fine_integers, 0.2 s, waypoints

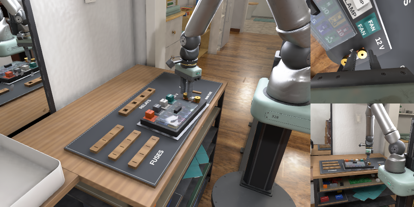R 99 -370 70, 0 0 -100, -47 -88 0, 30. Base. Camera 948 -71 521, -77 -41 -49, -47 88 0
9909,-36952,6954,30450,-7586,-13,3049,0,0,0

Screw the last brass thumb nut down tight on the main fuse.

9922,-36947,7035,31438,-562,-7,3049,-11,-1,0
